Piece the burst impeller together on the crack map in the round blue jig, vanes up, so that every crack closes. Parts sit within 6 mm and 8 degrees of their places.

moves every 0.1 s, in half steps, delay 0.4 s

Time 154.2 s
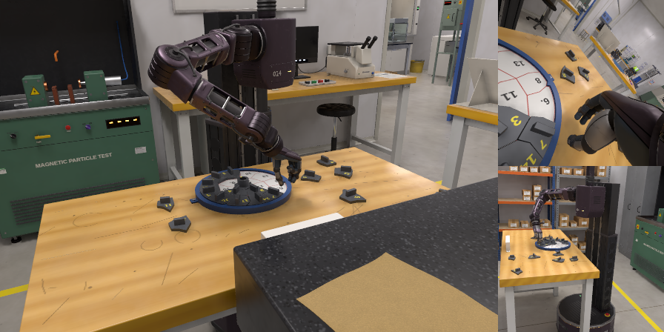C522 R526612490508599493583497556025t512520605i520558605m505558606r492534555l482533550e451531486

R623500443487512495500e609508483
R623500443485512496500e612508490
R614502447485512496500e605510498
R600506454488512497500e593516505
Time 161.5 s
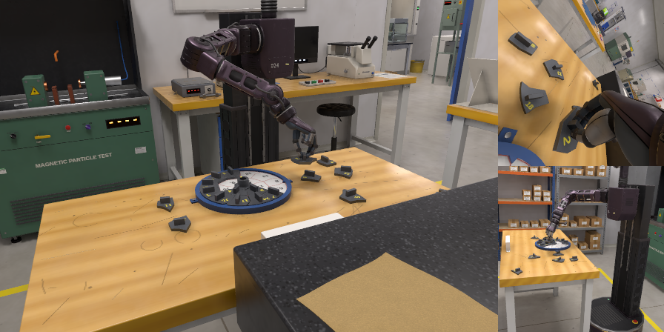C522 R536602518498595470600501497006t513531604i520549605m505549605r491536547l482535543e457528547

R479504507500504500500
R456510514500510500500
R423518520500518500500
R405522524500522500500
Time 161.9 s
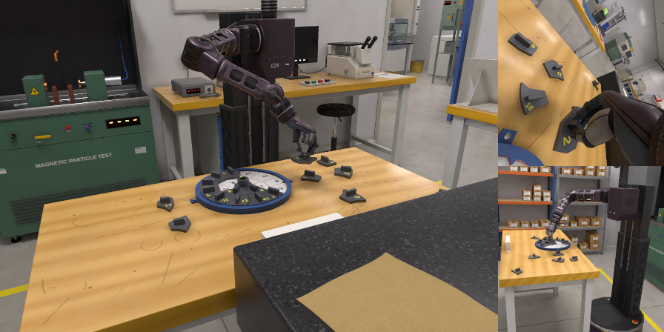C522 R536602519498595470600501497006t513531604i520549605m505549605r491536547l482535543e457528547

R386528529498528501500
R378528532498530501500
R384518530500530500500
R402506526500526500500
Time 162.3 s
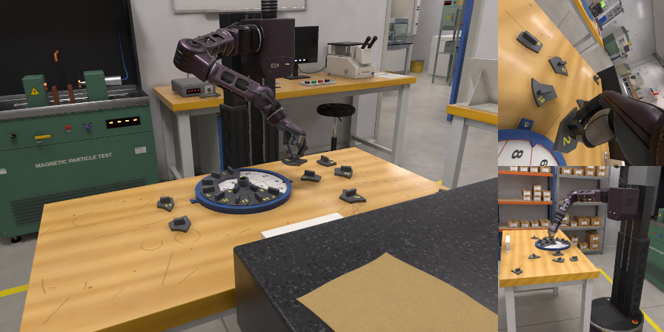C522 R523605522495595470599501487006t513531604i520549605m505549605r491536547l482535543e446531553

R430504519500520500500
R453508513500514500500
R475514507500508500500
R488516503
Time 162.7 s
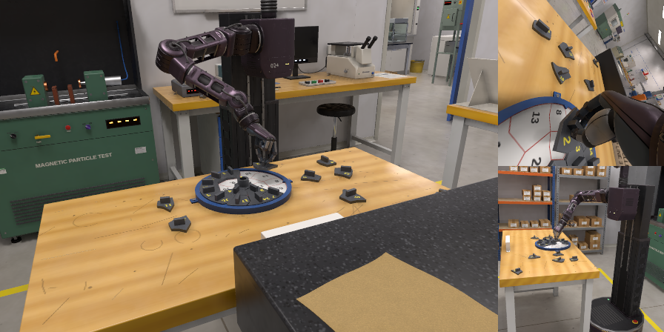C522 R503609527490595471595501470006t513531604i520549605m505549605r491536547l482535543e434531562

R496514502501502502500
R501510502
R503506501t502510496i498493497m500494497
hold
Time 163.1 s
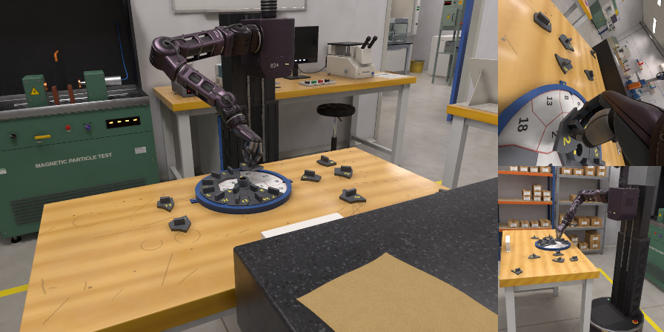C522 R494611529488595472593501462006t513531604i520549605m505549605r491536547l482535543e428529569

hold
hold
hold
hold
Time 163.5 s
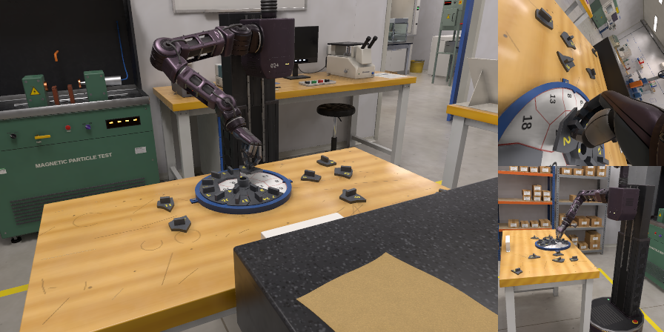C522 R494613529487595473592501462006t513530604i519548605m505548605r491536547l482535543e428530568

hold
R503500501
Ri500494498m500496498
hold
R502498499
hold
R503502501
R502516499499498498500
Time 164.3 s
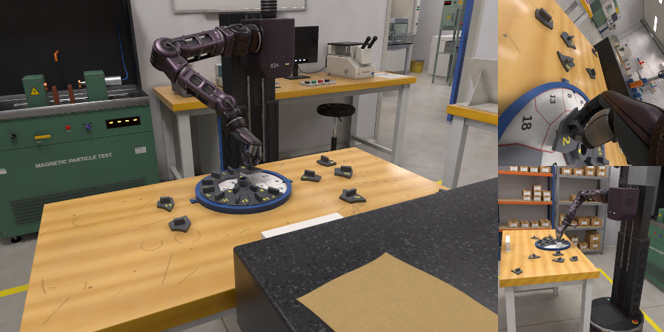C522 R494613529487595473592501462006t513530604i520548605m506548604r491536547l482535543e429530568

R503532497498494496500
R503534497
R502528499
R500518500
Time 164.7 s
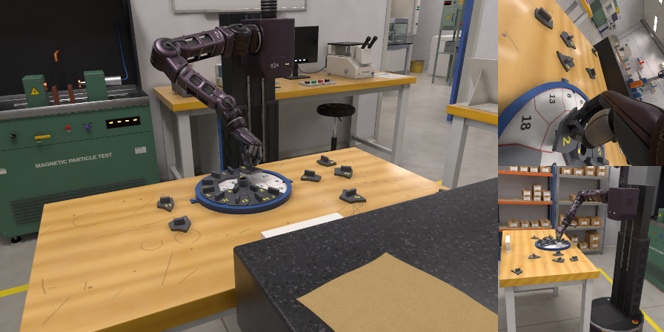C522 R494613529487595472592501462006t513530604i520548605m506548604r491536547l482535543e429530567

R501512502
R500508500
R497506499t501509498i499496499m499497499
Rt500503499i500499499m500499499
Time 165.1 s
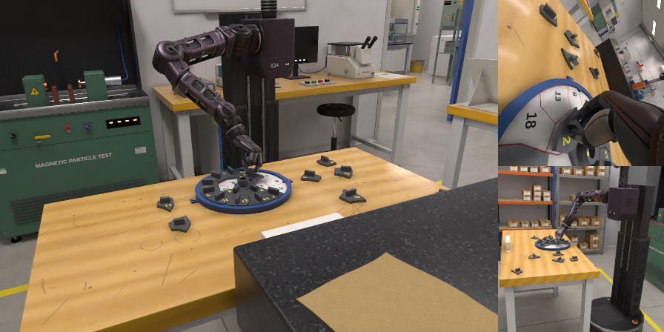C522 R494620528489595472593500464006t513530604i520548605m506548604r491536547l482535543e431533566

R500500500t500499500i500501500m500501500
Rt500497500i500503500m501503500
Rt500496500i500503500m500503500
Ri500503500m500503500
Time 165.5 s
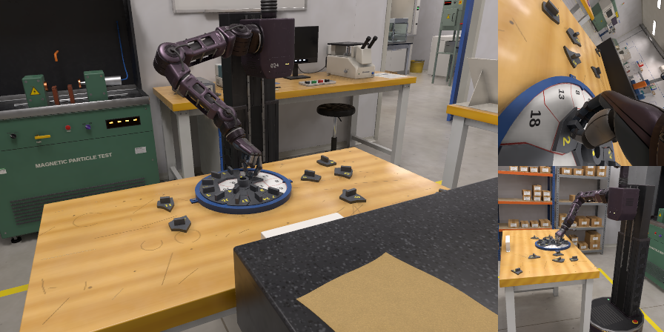C522 R494621528490595472593500464006t513530604i520548605m506549605r491536547l482535543e431533565

Rt500499500
Ri500502500
hold
hold
R503482501i500501501
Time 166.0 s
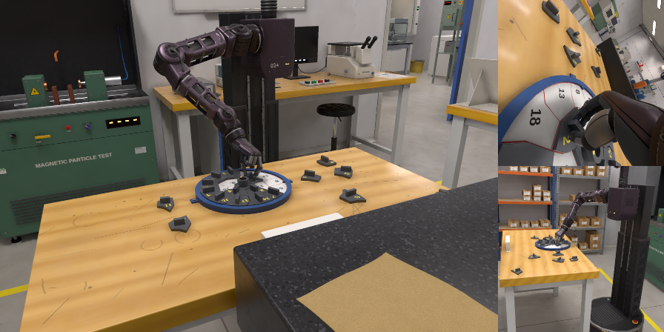C522 R494621527489595472593500464014t513526604i520551605m506552605r491536547l482535543e431533565

R503466501502498499500
R510454502503492501500t500499500i500501500r500499502l500499502
R522454505504482500500t500495500i500505499m500505500r501497503l500498505
R539468508506470499500i500505500r500499505l500499503
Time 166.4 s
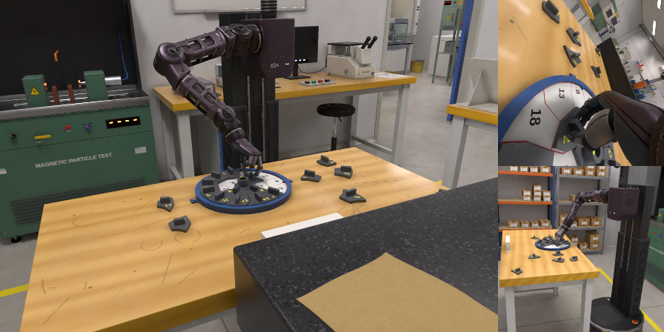C522 R494621527489595472593500464014t513526604i520553605m506553605r491536547l482535543e431533566

R553484510510458498500
R562496511511452499500r500500502l501500501e542490456
R563498508511450499500m499501501r500500502e555486448
R567498506512448501500e557494452
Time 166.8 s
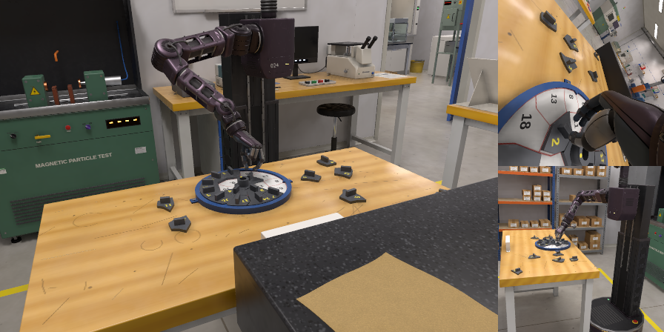C522 R496613528491596473596500471019t513523604i520556605m506555605r492534550l482533546e430530566

R573500510512442503500r500500502l500500501
R585500516515436504500r500500502l500500501
R589500516515432504500l500500501
R589498516516432506500l500500501
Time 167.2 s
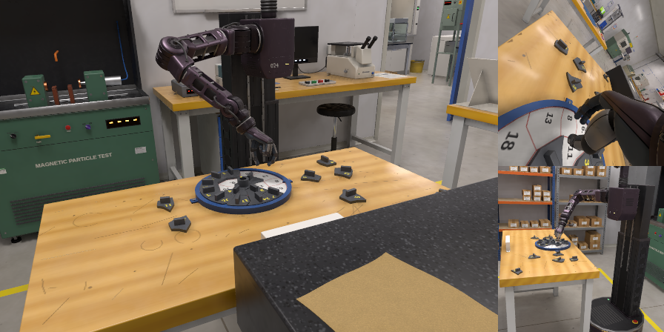C522 R508612529500598478600501502025t513521604i520558605m506558605r492534553l482533547e439528558

R589498516514432507500r500500501l500500501
R585500516510436508500l500500501e618522465
R575506514509442509500e616518475
R559510512506452508500l501500501e603516485
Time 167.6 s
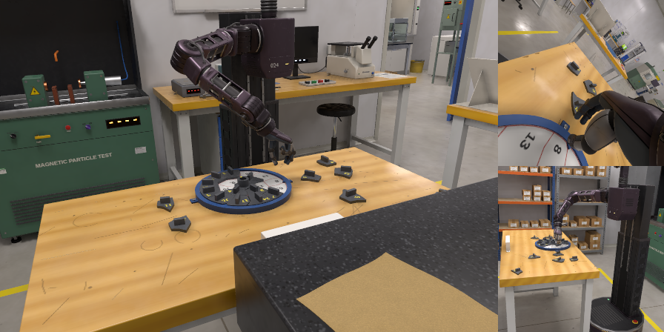C522 R524612532504599489590502544025t513521604i520558605m505559606r492534555l482533548e456533548

R542512509505464506500
R525514506502476504500
R513516505501486502500
R506516504
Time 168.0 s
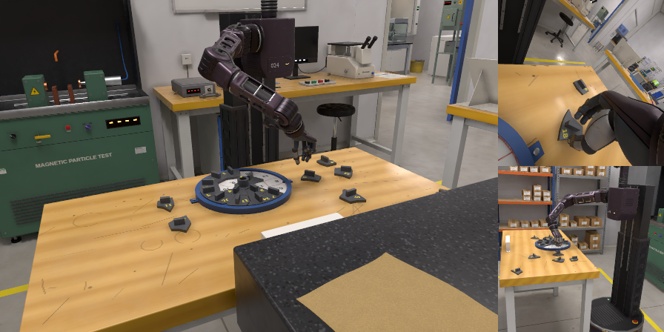C522 R539613535501600498564501577025t513521604i520558605m505559606r492534556l482533549e478537543

R503514501
R501510502498500501500
hold
hold
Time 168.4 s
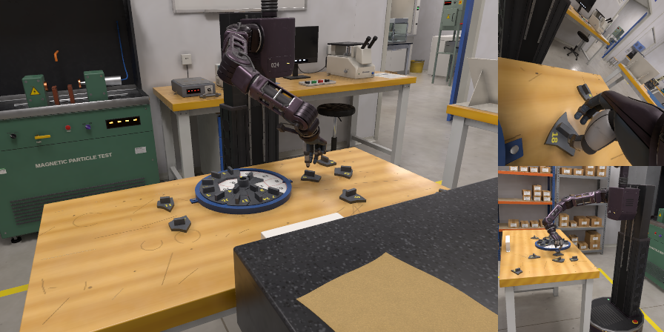C522 R544616535499600500551501586025t513521604i520558605m505559606r492534556l482533550e486540543

hold
hold
hold
R499498503
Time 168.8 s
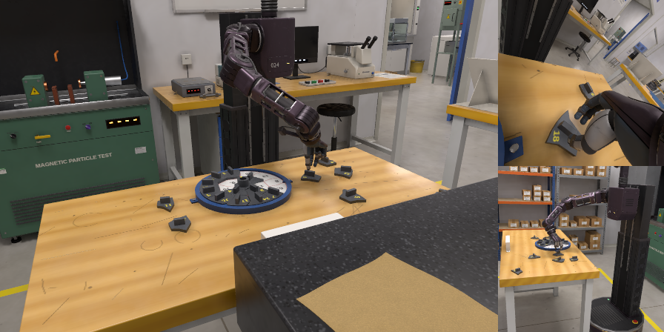C522 R544618535498600499551501586025t513521604i520558605m505559606r492534556l482533550e487541543

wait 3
R499510503501498497500t500501500i500498500m500499500
R499522503t500506499i499496499m500496499r500500499l500500499
R499530503501498497500t500504500i500494500m500494500r500500499l500499500
R499528503t500503500i500495500r500499500l500500501
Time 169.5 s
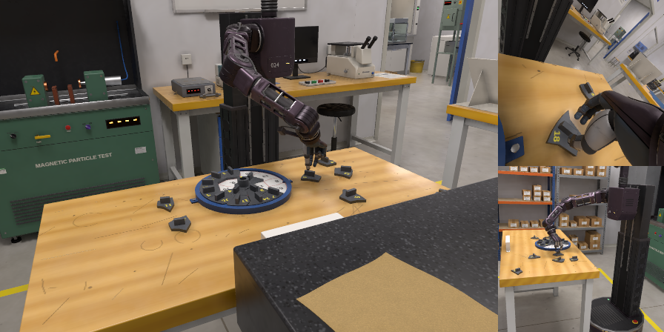C522 R544618535498600499551501586025t513521604i520558605m505559606r492534556l482533550e486541543

R501520502t500502501i500496500m500495500r500500501l500500501
R501512502t500502501i500495500m500495500
Rt500503500i500495500m500495500
Rt499505500i500495500m500495500
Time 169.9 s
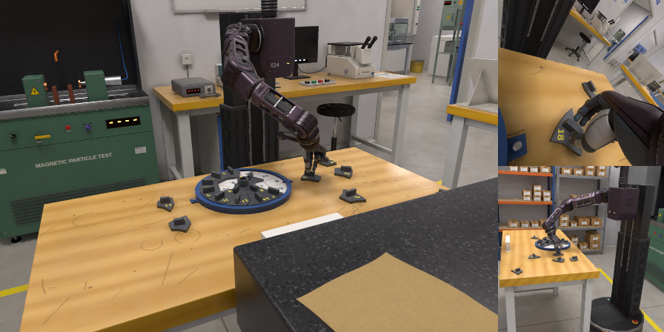C522 R544623535500600500550500587016t513525604i520553605m505553605r492534555l482532550e487545544

Rt499506500i500494500m500494500r500500499
Rt500502499i500499499m500499499
Rt501507498i499497499m500497498l500500499
Rt502512496i498496498m500496497r500500497l500500498
